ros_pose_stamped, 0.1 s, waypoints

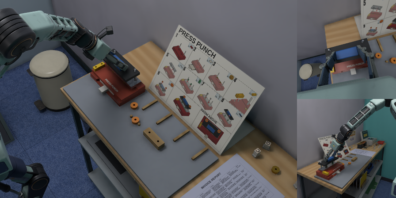R 600 134 141, 56 9 -82, 16 -99 0, 79. Base. Camera 210 -821 1117, 31 56 -76, 87 -49 0
pose: {position: {x: 0.6004, y: 0.1341, z: 0.1408}, orientation: {x: -0.951, y: -0.075, z: -0.298, w: 0.022}}
gripper: {position: 0.0791}
base: {forward: 0.0000, left: 0.0000, turn_left: 0.000}

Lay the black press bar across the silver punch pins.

pose: {position: {x: 0.5995, y: 0.1344, z: 0.1388}, orientation: {x: -0.951, y: -0.070, z: -0.299, w: 0.023}}
gripper: {position: 0.0695}
base: {forward: 0.0000, left: -0.0005, turn_left: 0.000}
